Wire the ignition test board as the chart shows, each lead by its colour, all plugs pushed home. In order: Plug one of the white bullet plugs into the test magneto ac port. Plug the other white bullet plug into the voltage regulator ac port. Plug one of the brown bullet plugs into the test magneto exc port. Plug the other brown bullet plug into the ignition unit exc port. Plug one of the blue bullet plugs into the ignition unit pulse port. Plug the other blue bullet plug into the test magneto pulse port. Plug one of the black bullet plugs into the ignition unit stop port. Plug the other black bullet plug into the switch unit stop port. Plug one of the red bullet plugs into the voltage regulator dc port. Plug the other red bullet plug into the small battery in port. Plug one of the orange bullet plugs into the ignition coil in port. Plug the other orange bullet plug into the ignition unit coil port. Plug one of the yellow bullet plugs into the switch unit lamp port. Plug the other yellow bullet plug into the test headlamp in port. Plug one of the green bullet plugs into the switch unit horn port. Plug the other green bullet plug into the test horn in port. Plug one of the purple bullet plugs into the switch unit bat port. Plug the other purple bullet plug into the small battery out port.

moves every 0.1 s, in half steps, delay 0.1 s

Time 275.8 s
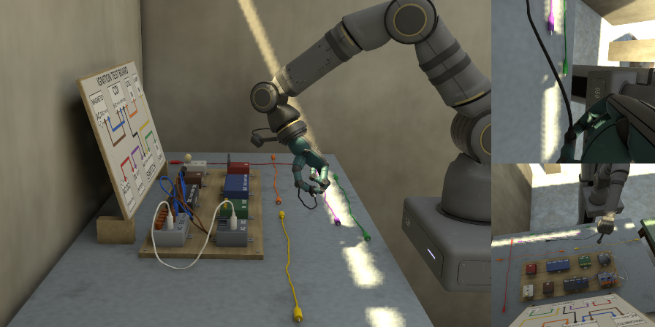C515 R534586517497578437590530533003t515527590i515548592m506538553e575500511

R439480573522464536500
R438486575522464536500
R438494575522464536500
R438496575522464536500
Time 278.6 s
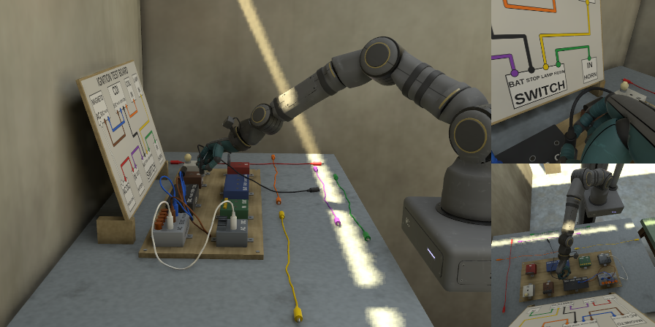C515 R472597590444576468451500587003t515527590i515548592m506538553e575525553

hold
R498502499499500502500
hold
hold
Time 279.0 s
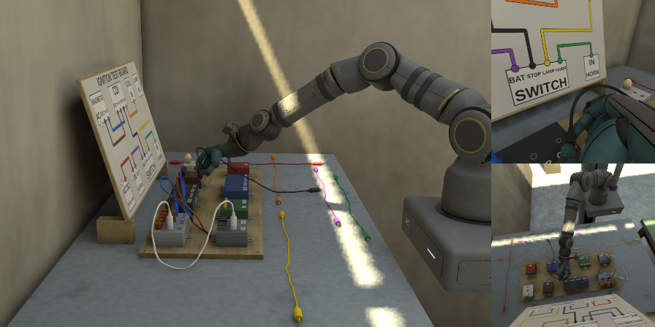C515 R471599590443576468451500587003t515527590i515548592m506538553e575527554

hold
hold
R484500485501500498500
R466502471
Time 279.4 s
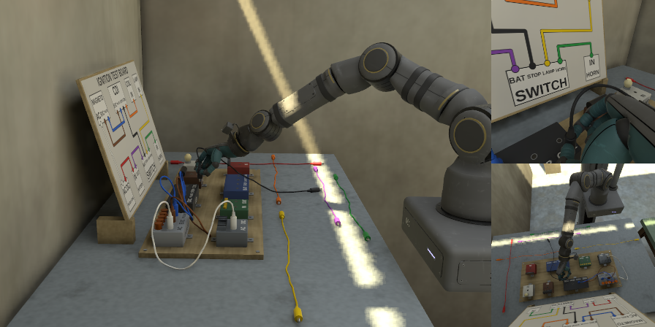C515 R471599590443575468451500587003t515527590i515548592m506538553e575527555

R453504458504500498500
R450508456
R462512466
R475516479
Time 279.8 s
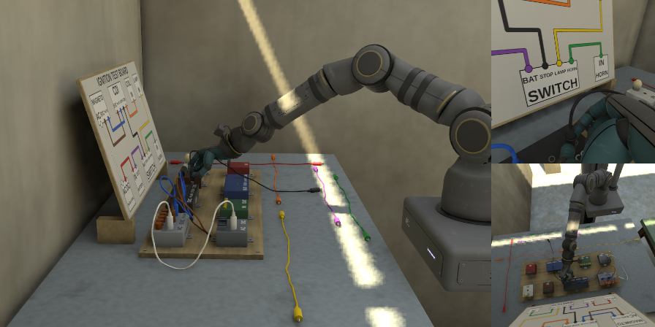C515 R466600585444576468451499587003t515527590i515548592m506538553e570528550

R489514491
R495512497t502515492i504484490
R498508499
R500508500
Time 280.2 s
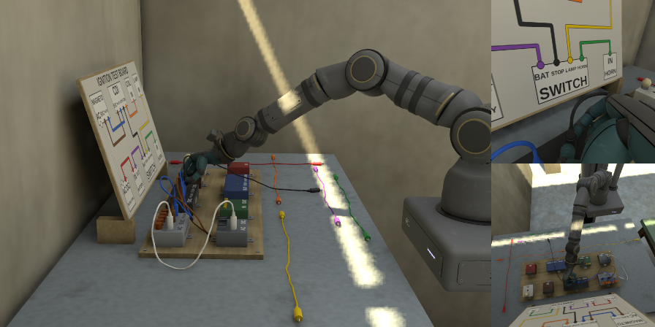C515 R463602583444577469451499587003t515527590i515548592m506538553e567530548

hold
hold
hold
hold
